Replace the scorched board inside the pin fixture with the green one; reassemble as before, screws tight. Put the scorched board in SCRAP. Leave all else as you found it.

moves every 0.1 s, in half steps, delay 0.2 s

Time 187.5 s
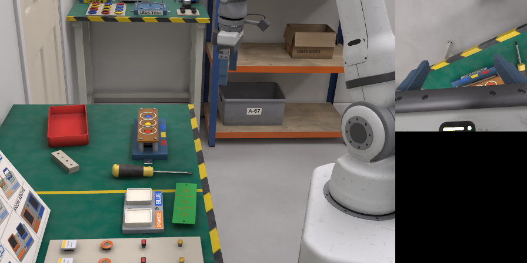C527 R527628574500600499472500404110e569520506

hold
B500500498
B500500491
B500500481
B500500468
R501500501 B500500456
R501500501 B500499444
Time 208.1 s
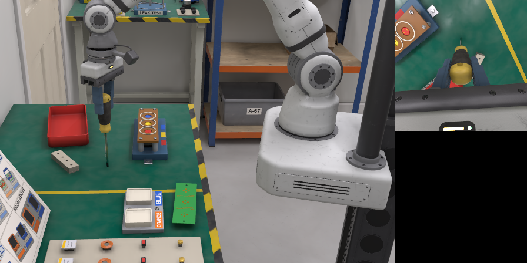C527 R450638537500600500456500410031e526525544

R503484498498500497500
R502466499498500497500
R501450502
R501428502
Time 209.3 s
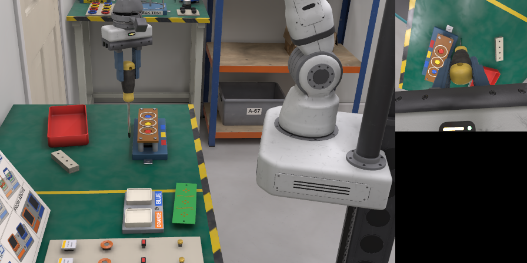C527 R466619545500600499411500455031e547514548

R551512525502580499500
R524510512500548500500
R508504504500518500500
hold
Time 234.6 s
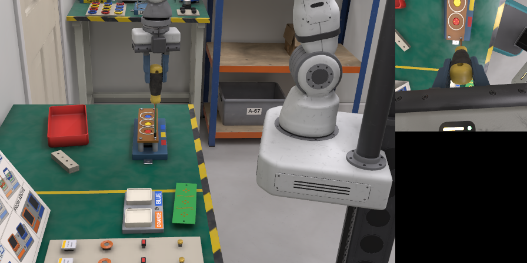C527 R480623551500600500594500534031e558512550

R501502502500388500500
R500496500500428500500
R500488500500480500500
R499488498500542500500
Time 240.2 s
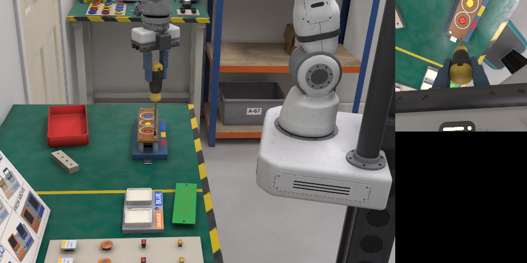C527 R480622551500600500582500557031e559511550

R500488510500524500500
R500482520500550500500
R497486532500580500500
R497494542500604500500
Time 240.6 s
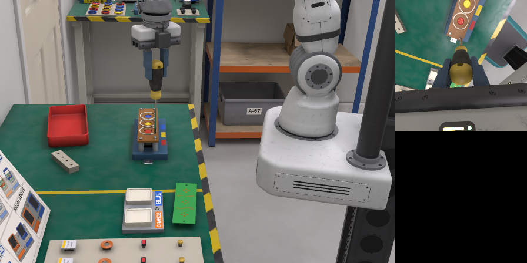C527 R480620552500600500588500547031e559511550

R497500547500614500500
R497500547500616500500
R497498547500616500500
R497500547500616500500
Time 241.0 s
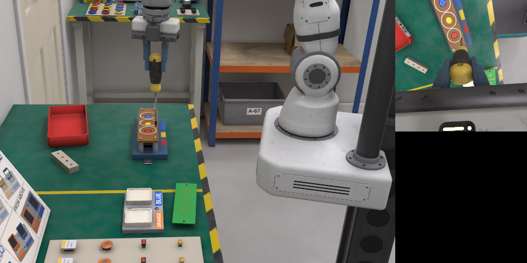C527 R480619561500600500596500473031e559511551

R497500547500616500500
R496500545500616500500
R495498546500616500500
R496498548500618500500
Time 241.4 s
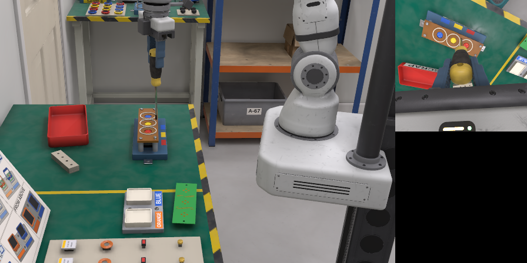C527 R479619571500600500543500410031e558512554

R497500547498618501500
R499500546498616501500
R497498547500616500500
R497498547500616500500
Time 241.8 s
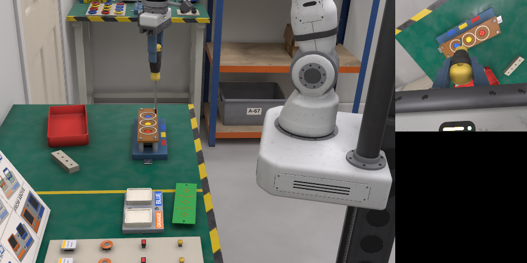C527 R478619581500600500459499409031e556512556

R497500547500616500500
R497500547500616500500
R496500545500616500500
R497502540500616500500
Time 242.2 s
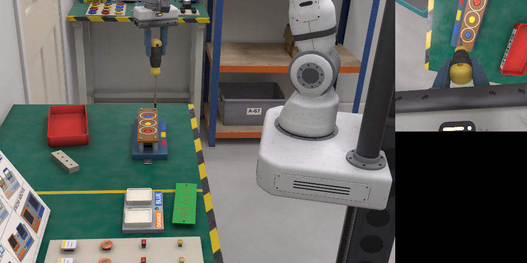C527 R478619591500600500404500472031e553513560

R499510526500610500500
R500516513501596502500
R500512503501558502500
hold
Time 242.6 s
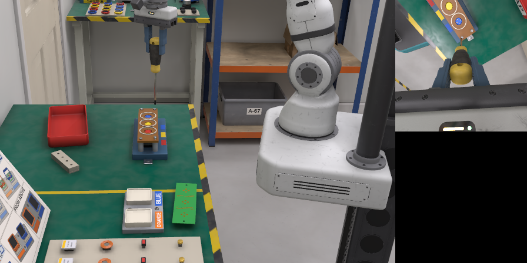C527 R477620598500600500414500551031e550514563

R500500500500504500500
hold
hold
R500504500
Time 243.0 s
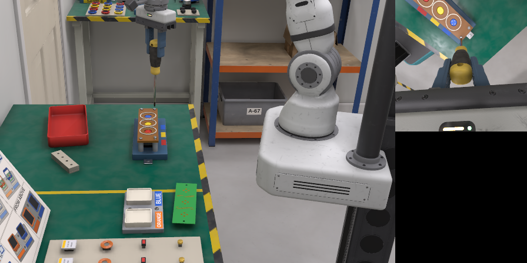C527 R477622598500600501424500565031e550515563

R500510500
R500512500
R500512500498498501500
R500506500498494501500
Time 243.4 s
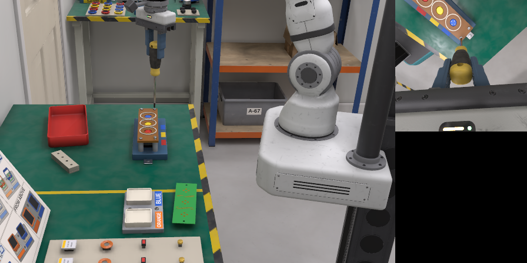C527 R477623598500600501424500565031e549515564

R500504500500488500500
R497504500500474500500
R497504500500460500500
R497504500500444500500
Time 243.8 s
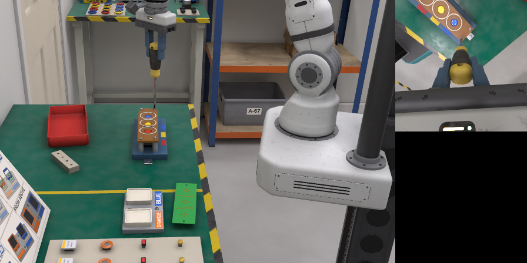C527 R477624599500600500420500560031e549515564

R497504500500430500500
R497504500501410502500
R497504500501392502500
R497504500500384500500
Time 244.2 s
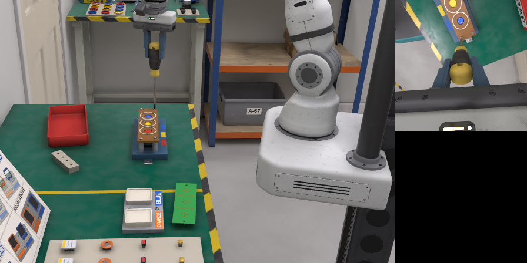C527 R477624599501600500402500519031e548515564

R497502500500384500500
R499502498500384500500
R499502498500384500500
R498502497500384500500
